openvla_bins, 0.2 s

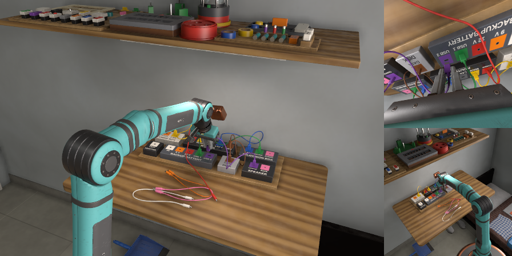R 70 76 1439, 18 65 74, -88 -23 42, 15. Base. Camera 864, 1 -88 -48

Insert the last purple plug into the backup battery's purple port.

131 130 132 130 120 122 13 128 128 128
